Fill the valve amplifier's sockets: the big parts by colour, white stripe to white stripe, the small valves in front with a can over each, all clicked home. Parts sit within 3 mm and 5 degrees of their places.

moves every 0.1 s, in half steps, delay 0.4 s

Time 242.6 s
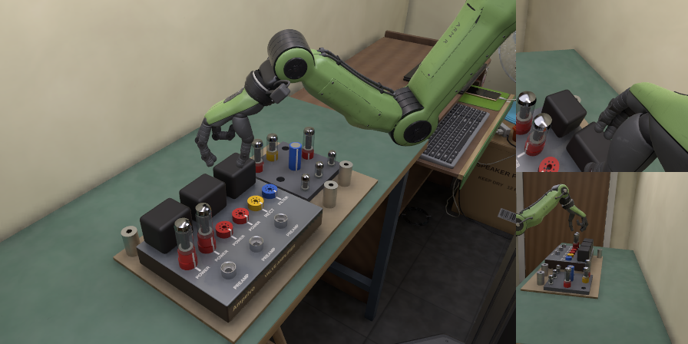C535 R481611415495599491402497521039t516520624i524574625m507574625r490540566e568600432

R552530587512524493500
R554530587512526493500
R556530588512526493500
R557530585512526493500
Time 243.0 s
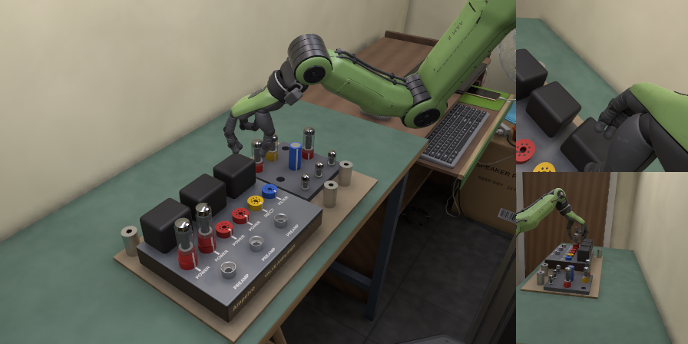C535 R492618435498600499407498537039t516520624i524574625m507574625r490540566e578601449

R559530583512526491500
R557528579512524491500
R546524566511520494500
R535518549507516497500
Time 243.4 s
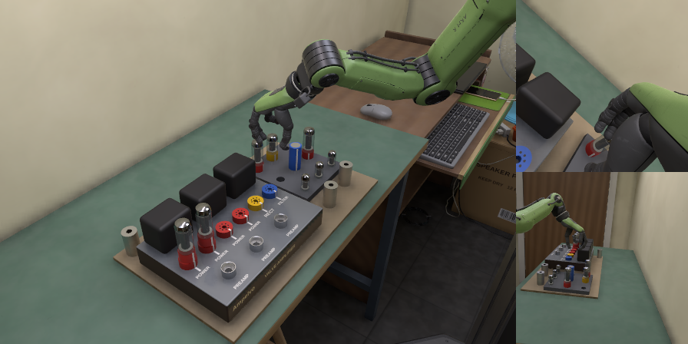C535 R504625454503600508415499553039t516520624i524574625m507574625r490540566e588596466

R521508526
R507502508501502497500
hold
hold
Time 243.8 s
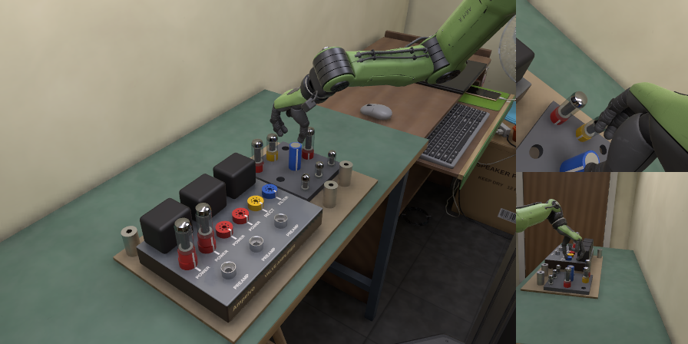C535 R515631469510598514425498567039t516520624i524574625m507574625r490540566e596589478

R500516500498494501500
R500534500497490499500t499502501i500498500m500498500
R502540499497488499500t500504500m500497499
R499536498497488499500t500502500i500497500m500497500
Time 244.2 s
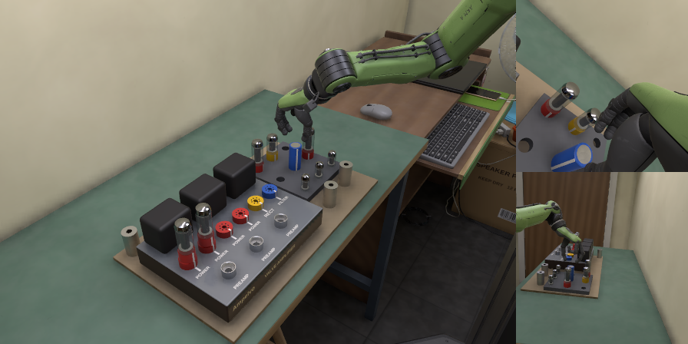C535 R517631471511598515427497568039t516520624i524574625m507574625r490540566e597587480

R499530498497490499500t500505500i500495500m500495500
R499522498498492501500i500495500
R502512499i500495500m500495500
Rt500501500i500495500m500495500
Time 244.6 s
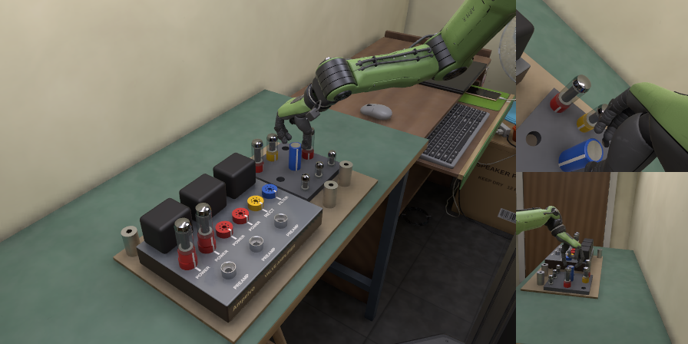C535 R517638471511598515422499563035t515522624i524572625m507572625r490540566e599588479

Rt500499500i500495500m499500500
Rt500503499i500499499m500499499
Rt501512497i499498499m500497498r500501499
Rt501515497i499497499m500494498r500500497
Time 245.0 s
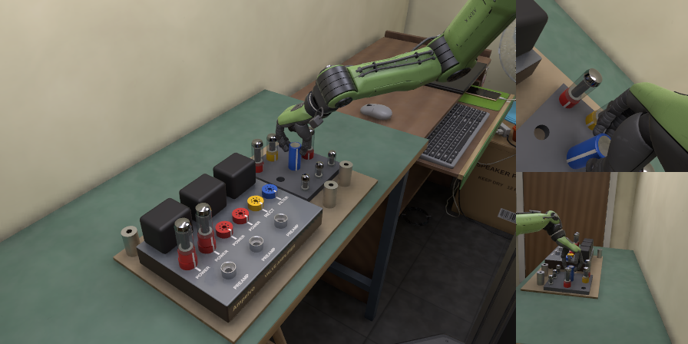C535 R517642471510599514419500559027t515525624i524567625m507567626r490540566e601589479

Rt501511498m500495499
Rt501511497i499494498m499494498r500500497
Rt501510498r500500497
R500492500e499492498
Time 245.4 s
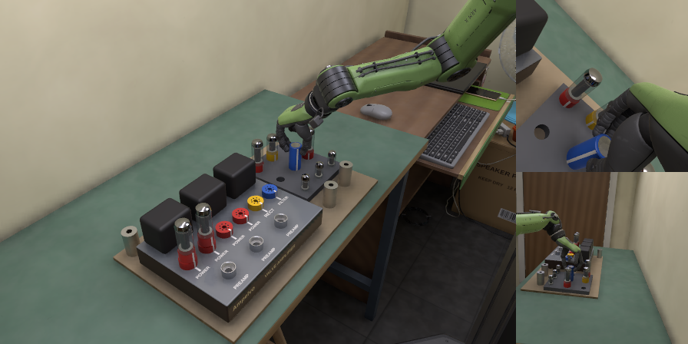C535 R517642471510599514419500559025t515526624i524566625m507567625r490540565e601589479

R500476500i500495499m500494498r500500497e499476498
R500460500e497462499
R500448500500500500500t501511497r500501497e498456501
R500446500e498454501
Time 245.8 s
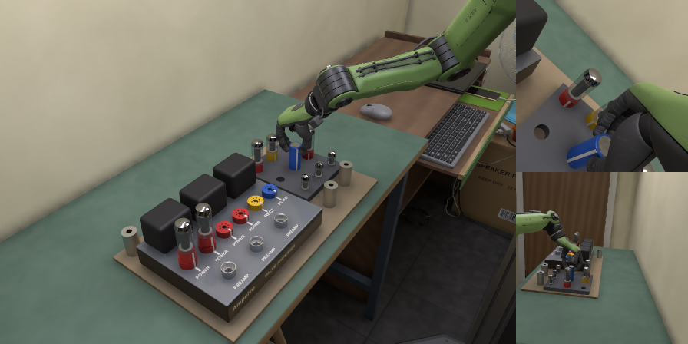C535 R517642471510599514419500559025t515527624i523566625m506566625r490540561e601589479

R500448500e498454501
R500454500r500501498e500456500
R500456500e500456500
R500456500e500456500
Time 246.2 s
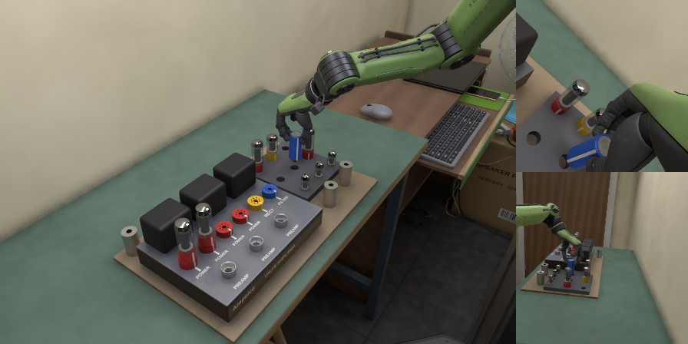C535 R517633471510598514419499559025t515527624i524566625m506566625r490541558e601582479

R500458500e499456498
R500470500e501464497
Re501482497
hold
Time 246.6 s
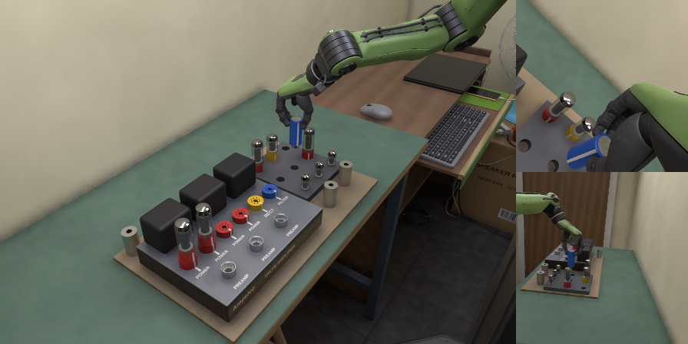C535 R517623471510598514420500559025t515527624i524566625m506566625r490542556e601571479

hold
hold
hold
R490492480500490500500
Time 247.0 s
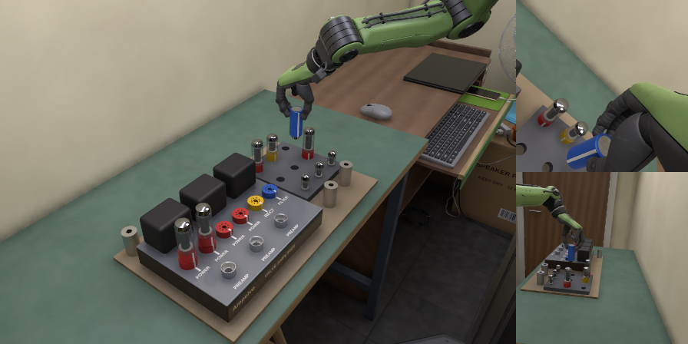C535 R517618471510599514419500559025t515527624i524566625m506566625r490542556e601564478

R480488458499478498500
R472484442497472499500
R470484437498468501500
R471484434498468501500
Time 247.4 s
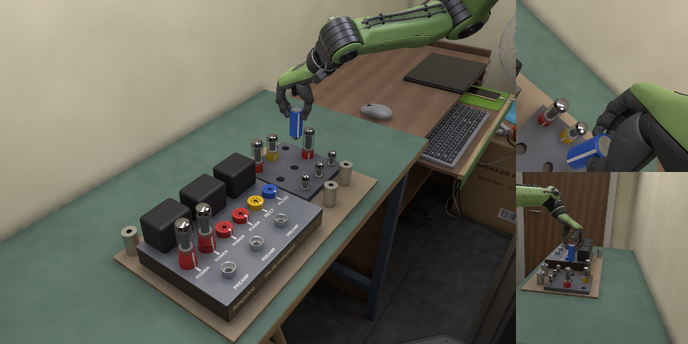C535 R517618471510599514419500559025t515527624i524566625m506566625r490542556e601564478

R473486433498468501500
R472486429498468501500
R473486427498468501500
R476488424498468501500
